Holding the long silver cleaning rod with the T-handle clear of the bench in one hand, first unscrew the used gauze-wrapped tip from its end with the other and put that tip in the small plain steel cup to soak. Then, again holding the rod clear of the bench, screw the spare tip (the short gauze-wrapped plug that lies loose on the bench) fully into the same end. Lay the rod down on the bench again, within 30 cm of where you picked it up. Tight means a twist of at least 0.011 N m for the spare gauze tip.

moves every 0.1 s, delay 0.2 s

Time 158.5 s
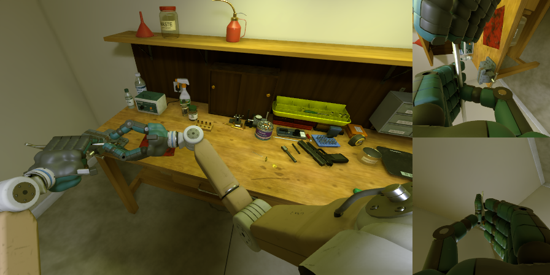C540 R424600360400500494504566425012t500480680i543517684m514517684r486517684l457517684e535619296 L395611356495545589502589455000t500471647i543452685m514452685r486452685l457452685e422623229

Ri500494499m500494499r500494499l500494499
R501498499t500503499i500494499m500494499r500494499l500494499
Ri500494498m500494498r500494498l500494498
Rt500505498
Rt500506498i500498499m500498499r500498499l500498499
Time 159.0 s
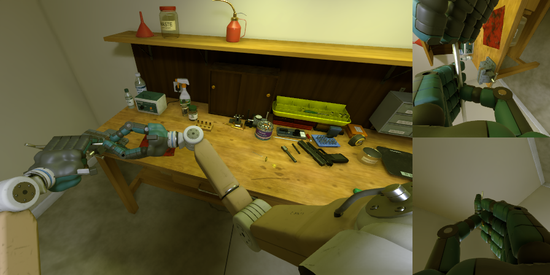C540 R424601360400500494504566425000t500486680i543510684m514510684r486510684l457510684e535619296 L395611356495545589503589455000t500471647i543452685m514452685r486452685l457452685e422623229

Rt500507497i500501499m500501499r500501499l500501499
Rt500508496i500503499m500503499r500503499l500503499
hold
hold
R502498498522500502500
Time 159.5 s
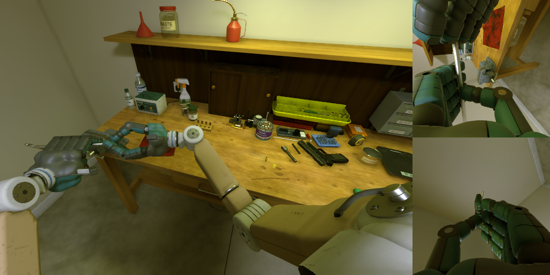C540 R424601360400500494504566425000t500488679i543511683m514511683r486511683l457511683e535618296 L395611356495545589503589455000t500471647i543452685m514452685r486452685l457452685e422623229

R502497496544500503500t500497502i500498501m500498501r500498501l500498501
R502497495552500504500t500494503i500494501m500494501r500494501l500494501
R502497495553500504500t500493504
R501498496553500504500t500494503i500494500m500494500r500494500l500494500
R501498496553500504500t500497502i500497500m500497500r500497500l500497500
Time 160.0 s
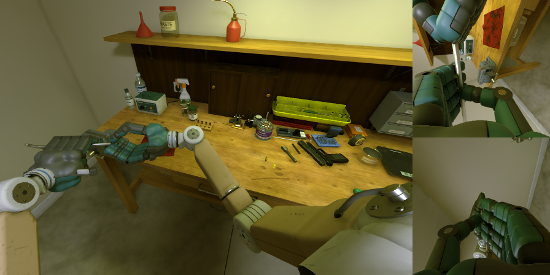C540 R424600359400500494502595469000t500487680i543512684m514512684r486512684l457512684e535619296 L395611356495545589502589455000t500471648i543452685m514452685r486452685l457452685e422623229

R501498496551500504500t500501500i500500499m500500499r500500499l500500499
R501498496552500504500t500504498i500506499m500506499r500506499l500506499
R501500496552500504500
R501501496552500503500i500506499m500506499r500506499l500506499
R501501497551500503500i500504499m500504499r500504499l500504499
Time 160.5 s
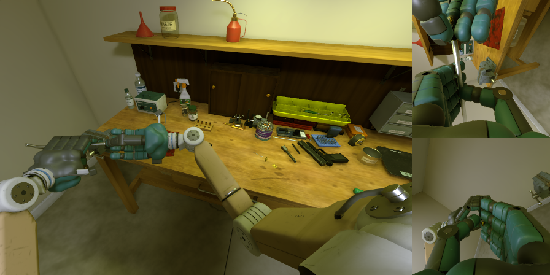C540 R424600358400500494496570572001t500484681i543511684m514511684r486511684l457511684e535620294 L395611356496545589503589455000t500471648i543452685m514452685r486452685l457452685e422623228

R502501498552500504500i500502500m500502500r500502500l500502500
R502502499552500504500i500498500m500498500r500498500l500498500
R502502500553500504500t500501499i500494501m500494501r500494501l500494501
R501501500553500503500
R501501500552500503500i500494501m500494501r500494501l500494501
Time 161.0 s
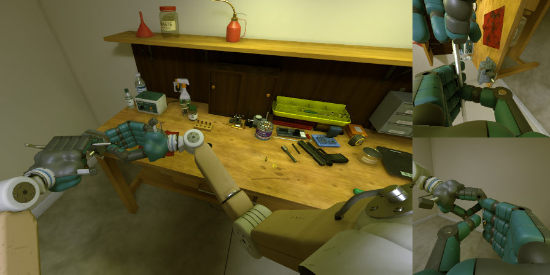C540 R423601359400500494495477597003t500486680i543515683m514515683r486515683l457515683e535619295 L394610358495545589503589455000t500471648i543452685m514452685r486452685l457452685e422622230

R501500500552500504500i500494500m500494500r500494500l500494500
R501500501552500504500t500501499i500495499m500495499r500495499l500495499
R501500501551500503500t500503499i500497498m500497498r500497498l500497498
R501500502552500503500t500504499i500502499m500502499r500502499l500502499
R501499502553500503500t500506498i500506499m500506499r500506499l500506499
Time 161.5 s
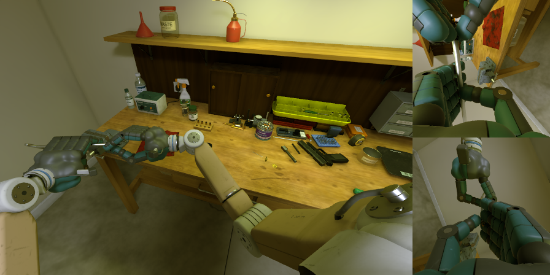C540 R423602360400499494498410543000t500486680i543508684m514508684r486508684l457508684e535619296 L394611358495545589502589455000t500471648i543452685m514452685r486452685l457452685e422622230

R501498502552500503500t500507498i500506499m500506499r500506499l500506499
R501497501552500504500t500507498i500506499m500506499r500506499l500506499
R501496501553500504500
R501496501552501503500
R501495500552500503500t500494502i500494501m500494501r500494501l500494501
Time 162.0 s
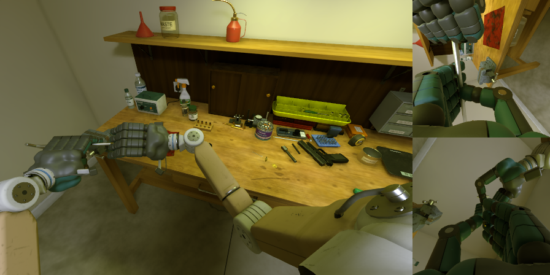C540 R424603360400499494504421439000t500490679i543515683m514515683r486515683l457515683e535619295 L395611356496545589502589455000t500471648i543452685m514452685r486452685l457452685e422623229

R501495499552500504500t500491502i500494501m500494501r500494501l500494501
R501495499549500504500t500488503i500494501m500494501r500494501l500494501
R501497499530500502500t500489501i500494500m500494500r500494500l500494500
Rt500497500i500494500m500494500r500494500l500494500
Rt500504499i500496499m500496499r500496499l500496499
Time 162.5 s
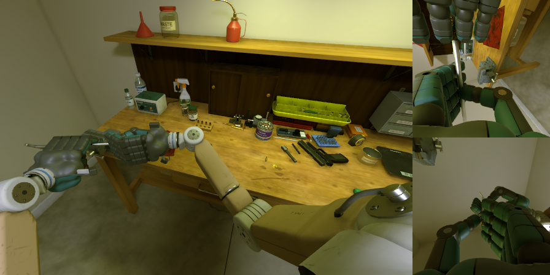C540 R424602360400500494506503400002t500483681i543511684m514511684r486511684l457511684e535619296 L395611356495545589502589455000t500471648i543452685m514452685r486452685l457452685e422623229

Rt500507499i500500499m500500499r500500499l500500499
Rt500505499i500502499m500502499r500502499l500502499
Rt500499500i500501500m500501500r500501500l500501500
R502498499t500495501
R503498499t500494501i500500501m500500501r500500501l500500501
R505498499t500494500i500501500m500501500r500501500l500501500
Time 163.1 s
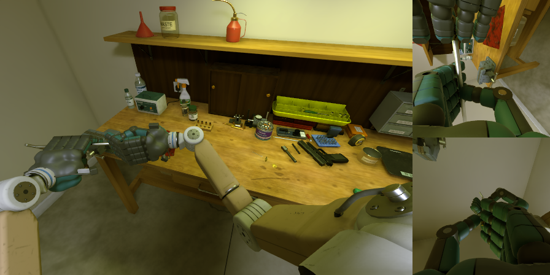C540 R424602360400500494506506400000t500484680i543509683m514509683r486509683l457509683e535618296 L395611356495545589503589455000t500471648i543452685m514452685r486452685l457452685e422623229

R508498499t500495500i500502500m500502500r500502500l500502500
R510498500t500493500i500506500m500507500r500507500l500506500
R511498500i500510500m500509499r500509499l500510500
R510498499t500497499m500511498r500510499
Rt500501499i500505499m500506499r500505499l500505499
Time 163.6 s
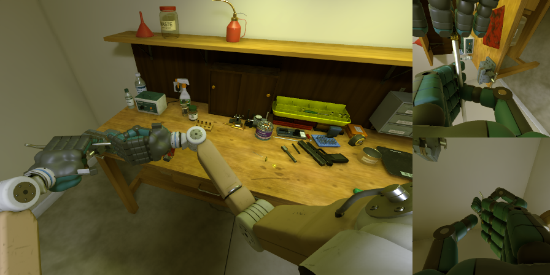C540 R427602361400500495505506400009t500477681i543512684m514512684r486512684l457512684e538619296 L395611356495545589503589455000t500471648i543452685m514452685r486452685l457452685e422623229

Rt500503500m500502500
hold
Rt500502500
R501498499497500500500
R501500499478500499500
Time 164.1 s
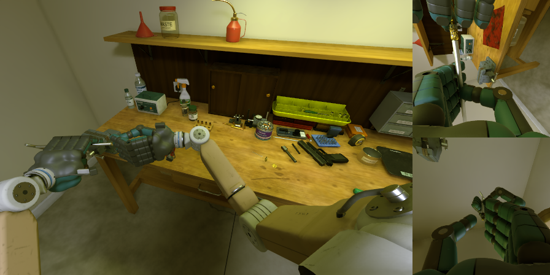C540 R429602361400500494506506400019t500476680i543520683m514520683r486520683l457520683e539619296 L395611356495545589502589455000t500471648i543452685m514452685r486452685l457452685e422623229

R501501498458500497500
R501501498450500496500
R501501497448500496500
R501501497448500497500
R501500496448500497500
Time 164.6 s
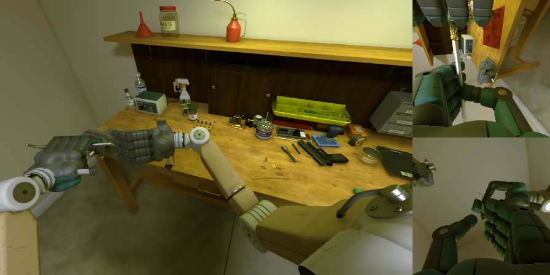C540 R429602361400500495505455411018t500477680i543520683m514520683r486520683l457520683e539619296 L395611356495545589502589455000t500471648i543452685m514452685r486452685l457452685e422623229

R501499496448500496500
R501499496449500496500
R501498495448500497500
R501498495447500497500
R501498496448500497500
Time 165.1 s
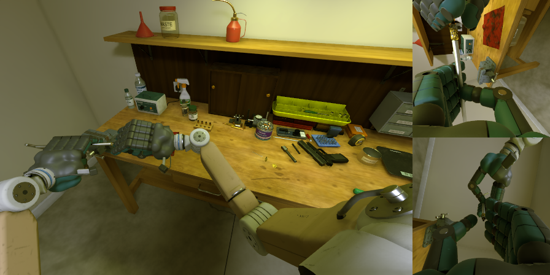C540 R429603359400500495500400490018t500477680i543520683m514520683r486520683l457520683e539620294 L395611356495545589502589455000t500471648i543452685m514452685r486452685l457452685e422623229

R501497496449500497500
R501496496448500497500
R501496497452500497500
R501497498470500498500
hold
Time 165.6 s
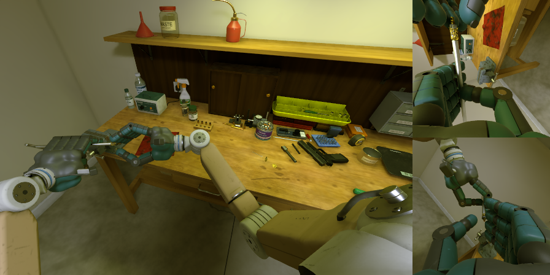C540 R429603358400500495496431572018t500477680i543520683m514520683r486520683l457520683e539621293 L395611356495545589502589455000t500471648i543452685m514452685r486452685l457452685e422623229

hold
hold
R501497498478500499500
R501495498456500498500
R501495498448500497500
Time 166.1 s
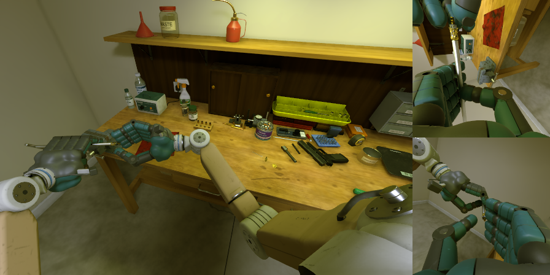C540 R429602358400500495495462592018t500477680i543520683m514520683r486520683l457520683e539621293 L395611356495545589502589455000t500471648i543452685m514452685r486452685l457452685e422623229

R501495499447500497500
R501495500448500497500
R501495501449500497500
R501496501448500497500
R501497501448500497500
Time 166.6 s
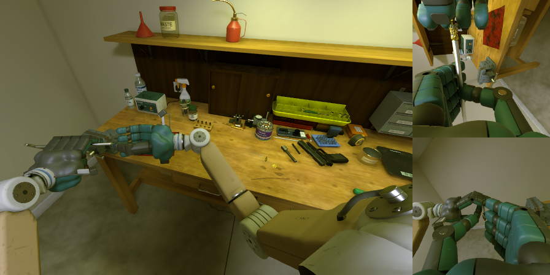C540 R429600359400500495495552585018t500477680i543520683m514520683r486520683l457520683e539620295 L394610358495545589503589455000t500471648i543452685m514452685r486452685l457452685e422622230

R501497501448499496500
R500497502448499496500
R500498502448500497500
R501499502449501497500
R501499501449500496500
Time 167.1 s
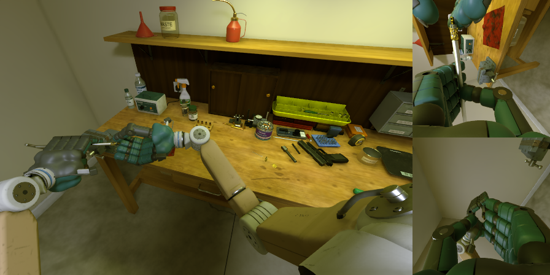C540 R428599361400500494500600502018t500477680i543520683m514520683r486520683l457520683e539619297 L394610358495545589503589455000t500471648i543452685m514452685r486452685l457452685e422622230

R501499501452500497500
R501499500470500498500
hold
R501499499499500500500
hold
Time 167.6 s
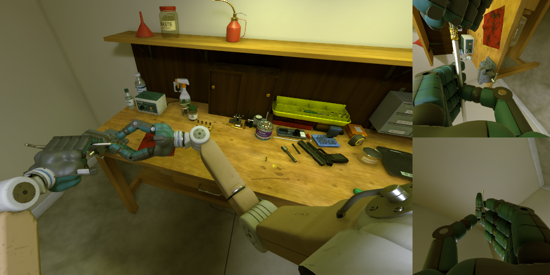C540 R429600360400500495504567426018t500477680i543520683m514520683r486520683l457520683e540619296 L395611356495545589502589455000t500471648i543452685m514452685r486452685l457452685e422623229

R500498499
R495498499
R490498499
R489498498
R491498498
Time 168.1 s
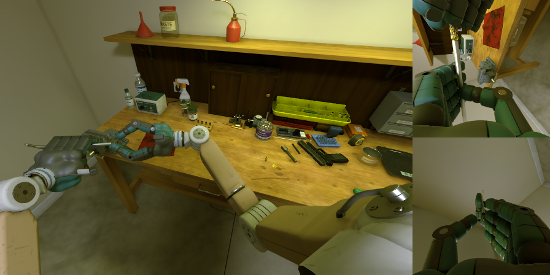C540 R428601361400500495504566425018t500477680i543520683m514520683r486520683l457520683e539619296 L395611356495545589502589455000t500471648i543452685m514452685r486452685l457452685e422623229

R496498498
hold
hold
hold
hold
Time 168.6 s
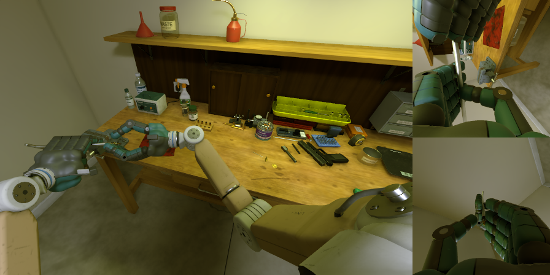C540 R424600362400500494504566425018t500477680i543520683m514520683r486520683l457520683e535618298 L394610358495545589503589455000t500471648i543452685m514452685r486452685l457452685e422622230

hold
R501498499
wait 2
Rt500511500i500493501m500493501r500493501l500493501
Rt500511500
Rt500509499i500493500m500493500r500493500l500493500
Ri500494499m500494499r500494499l500494499
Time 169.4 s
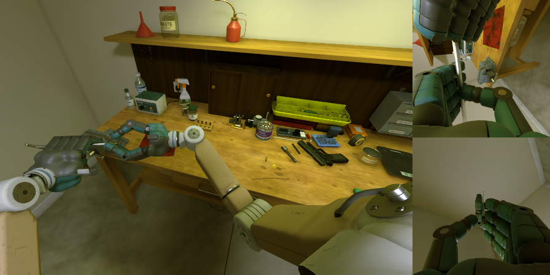C540 R424600360400500495504566425012t500480681i543517684m514517684r486517684l457517684e536619296 L395611356495545589502589455000t500471648i543452685m514452685r486452685l457452685e422623229

Ri500492498m500492498r500492498l500492498
Ri500491498m500491498r500491498l500491498
Rt500502500i500492498m500492498r500492498l500492498
Rt500504499i500496498m500496498r500496498l500496498
Rt500505499i500500499m500500499r500500499l500500499
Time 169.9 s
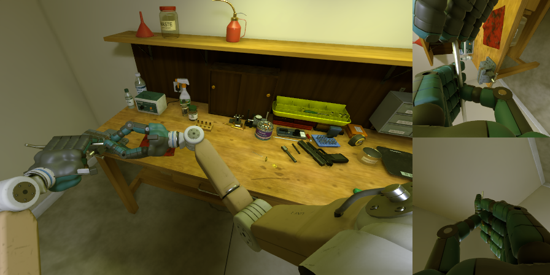C540 R424601360400500495504566425000t500486680i543508683m514508683r486508683l457508683e536619296 L395611356495545589503589455000t500471648i543452685m514452685r486452685l457452685e422623229

Rt500507498i500504500m500504500r500504500l500504500
Rt500508497i500507500m500507500r500507500l500507500
Rt500508497i500508501m500508501r500508501l500508501
R502498499504500500500
R502498498522500501500
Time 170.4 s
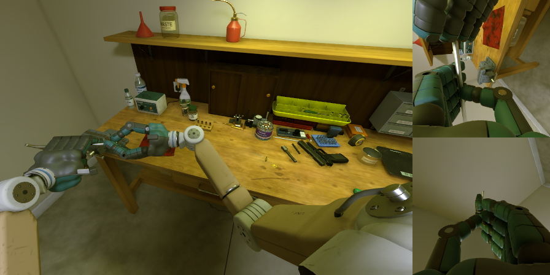C540 R424600360400500495504566425000t500489679i543513683m514513683r486513683l457513683e536619296 L395611356495545589503589455000t500471648i543452685m514452685r486452685l457452685e422623229

R502497496542500503500
R501498495551500504500t500492502i500493500m500493500r500493500l500493500
R501498496552500504500t500487503i500494501m500494501r500494501l500494501
R502498496552500503500t500484504i500494501m500494501r500494501l500494501
R501498496552500503500t500485503i500493500m500493500r500493500l500493500
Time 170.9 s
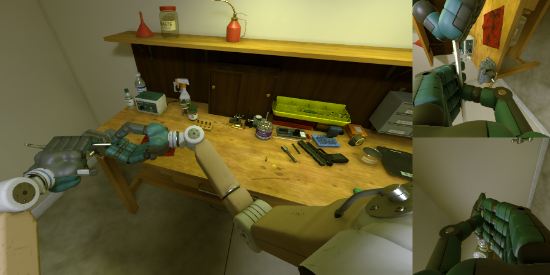C540 R424600360400500495501598479000t500490679i543514684m514514684r486514684l457514684e536619296 L395611356495545589502589455000t500471648i543452685m514452685r486452685l457452685e422623228

R501499496552500504500t500499500i500493498m500493498r500493498l500493498
R501499496552500504500t500506499i500495497m500495497r500495497l500495497
R501499496552500504500t500509498i500502498m500502498r500502498l500502498
R501500496552500504500t500508498i500506499m500506499r500506499l500506499
R501501497552500504500i500506499m500506499r500506499l500506499
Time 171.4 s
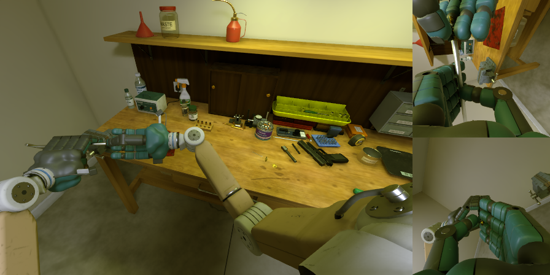C540 R425601358400500495497577564002t500480681i543507684m514507684r486507684l457507684e536620294 L395611356496545589503589455000t500471648i543452685m514452685r486452685l457452685e422623229

R502501498552500503500i500507500m500507500r500507500l500507500
R502501499552500503500i500505501m500505501r500505501l500505501
R502502499552500503500i500502502m500502502r500502502l500502502
R501502500552500503500i500495501m500495501r500495501l500495501
R501501500552500504500i500494501m500494501r500494501l500494501
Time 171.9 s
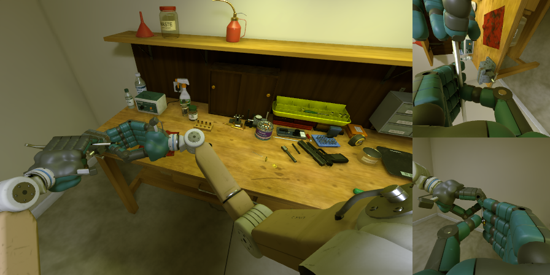C540 R424601359400500495495478597004t500487680i543516683m514516683r486516683l457516683e535619295 L394611358495545589503589455000t500471648i543452685m514452685r486452685l457452685e422622230

R501500501552500504500i500494500m500494500r500494500l500494500
R501500501552500503500i500495499m500495499r500495499l500495499
R501499501552500503500t500502500i500495498m500495498r500495498l500495498
R501499502552500503500i500496497m500496497r500496497l500496497
R501499502552500503500t500503500i500499498m500499498r500499498l500499498
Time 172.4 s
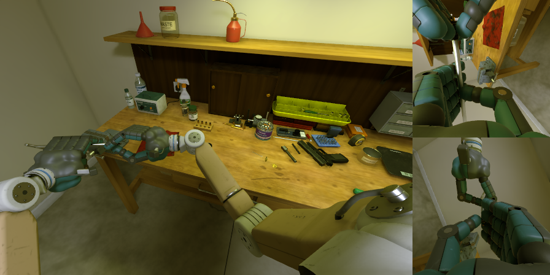C540 R424602360400499495499406534000t500486680i543510684m514510684r486510684l457510684e535619296 L394611358495545589502589455000t500471648i543452685m514452685r486452685l457452685e422622230

R501499502552500503500t500505498i500502498m500502498r500502498l500502498
R501498502552500503500t500506497i500504499m500504499r500504499l500504499
R501496502552500503500
R501496501552500504500
R501495500552500504500
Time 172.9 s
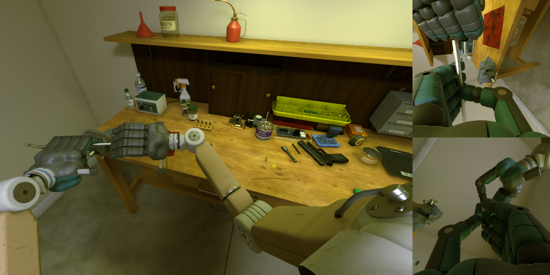C540 R425603360400500495503421439000t500488679i543512682m514512682r486512682l457512682e536619296 L395611356495545589502589455000t500471648i543452685m514452685r486452685l457452685e422623229

R502495500552500504500t500497502i500494501m500494501r500494501l500494501
R502495499549500503500t500495503
R502496499530501502500t500494503
R501497499510501501500t500495502i500495501m500495501r500495501l500495501
Rt500498500i500497500m500497500r500497500l500497500
